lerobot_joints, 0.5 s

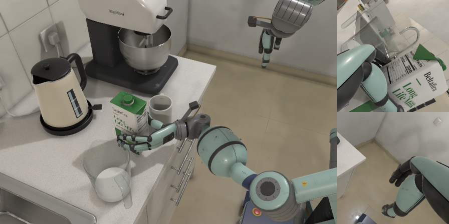R joints 126 5 -108 100 113 -108 162, 438 -28 266, 0 -1 -100, 20 -98 1, 51, tips 15 14 124, 24 80 125, 7 80 125, -10 40 66. L joints 52 24 -72 71 142 83 13, 748 250 107, 100 1 6, 1 -100 0, 96, tips 15 24 116, 21 -102 125, 4 -104 125, -12 -104 122. Torso joints 468. Camera 412 740 761, 28 -64 -71, -92 -40 0
{"right_j1.pos": 125.9, "right_j2.pos": 4.9, "right_j3.pos": -107.9, "right_j4.pos": 99.9, "right_j5.pos": 112.7, "right_j6.pos": -108.3, "right_j7.pos": 162.4, "right_grip.pos": 53, "right_thumb_x.pos": 14.9, "right_thumb_y.pos": 13.9, "right_thumb_z.pos": 124.4, "right_index_x.pos": 23.5, "right_index_y.pos": 79.6, "right_index_z.pos": 125.2, "right_middle_x.pos": 6.5, "right_middle_y.pos": 80.1, "right_middle_z.pos": 124.7, "right_ring_x.pos": -9.8, "right_ring_y.pos": 40.0, "right_ring_z.pos": 65.7, "left_j1.pos": 52.3, "left_j2.pos": 23.9, "left_j3.pos": -71.7, "left_j4.pos": 71.3, "left_j5.pos": 142.4, "left_j6.pos": 83.0, "left_j7.pos": 12.8, "left_grip.pos": 100, "left_thumb_x.pos": 14.9, "left_thumb_y.pos": 24.0, "left_thumb_z.pos": 116.4, "left_index_x.pos": 21.2, "left_index_y.pos": -102.1, "left_index_z.pos": 125.5, "left_middle_x.pos": 4.1, "left_middle_y.pos": -103.6, "left_middle_z.pos": 125.3, "left_ring_x.pos": -12.3, "left_ring_y.pos": -104.4, "left_ring_z.pos": 122.0, "t1.pos": 468.0}

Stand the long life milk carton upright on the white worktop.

{"right_j1.pos": 125.9, "right_j2.pos": 4.9, "right_j3.pos": -107.9, "right_j4.pos": 99.9, "right_j5.pos": 112.7, "right_j6.pos": -108.3, "right_j7.pos": 162.4, "right_grip.pos": 53, "right_thumb_x.pos": 15.0, "right_thumb_y.pos": 13.9, "right_thumb_z.pos": 124.5, "right_index_x.pos": 23.5, "right_index_y.pos": 79.4, "right_index_z.pos": 125.1, "right_middle_x.pos": 6.0, "right_middle_y.pos": 80.5, "right_middle_z.pos": 124.7, "right_ring_x.pos": -9.8, "right_ring_y.pos": 40.0, "right_ring_z.pos": 65.8, "left_j1.pos": 52.3, "left_j2.pos": 23.5, "left_j3.pos": -71.6, "left_j4.pos": 71.4, "left_j5.pos": 142.3, "left_j6.pos": 83.3, "left_j7.pos": 12.6, "left_grip.pos": 100, "left_thumb_x.pos": 13.7, "left_thumb_y.pos": 18.4, "left_thumb_z.pos": 119.9, "left_index_x.pos": 21.0, "left_index_y.pos": -102.8, "left_index_z.pos": 125.3, "left_middle_x.pos": 4.2, "left_middle_y.pos": -103.5, "left_middle_z.pos": 125.2, "left_ring_x.pos": -12.3, "left_ring_y.pos": -103.7, "left_ring_z.pos": 122.0, "t1.pos": 468.0}
